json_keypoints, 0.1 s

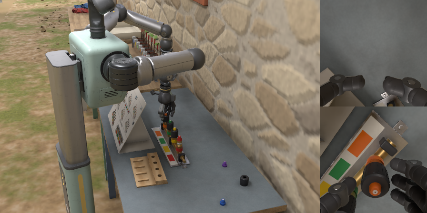R 420 90 116, 0 -2 -100, 84 55 -1, 45, tips 0 -32 145, 23 29 147, 0 31 147, -23 29 147. L 559 345 198, 1 0 -100, 63 -77 1, 20, tips 0 20 129, 23 -102 129, 0 -18 130, -23 -102 129. Base. Camera -346 -1374 1006, 40 80 -45, 89 -45 0
{"right": {"points": [419.7, 91.5, 236.3, 392.4, 71.9, 116.6, 446.8, 107.4, 116.0], "thumb": [0.0, -31.7, 144.9], "index": [23.0, 29.4, 146.7], "middle": [0.0, 31.0, 147.1], "ring": [-23.0, 29.5, 146.8]}, "left": {"points": [558.7, 345.9, 318.5, 572.1, 330.0, 198.6, 546.9, 360.9, 198.3], "thumb": [0.0, 19.9, 129.0], "index": [23.0, -102.3, 129.1], "middle": [0.0, -17.6, 130.4], "ring": [-23.0, -102.5, 129.2]}, "base": [0.0, 0.0, 0.000]}

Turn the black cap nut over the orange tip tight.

{"right": {"points": [419.7, 90.8, 235.4, 399.5, 63.8, 115.8, 440.7, 114.0, 115.1], "thumb": [0.0, -32.2, 145.0], "index": [23.0, 29.8, 146.8], "middle": [0.0, 30.4, 147.0], "ring": [-23.0, 29.9, 146.9]}, "left": {"points": [558.7, 345.7, 318.4, 572.3, 329.8, 198.5, 546.8, 361.0, 198.3], "thumb": [0.0, 20.0, 129.1], "index": [23.0, -102.5, 128.8], "middle": [0.0, -17.8, 130.3], "ring": [-23.0, -102.4, 129.3]}, "base": [0.1, 0.0, 0.000]}
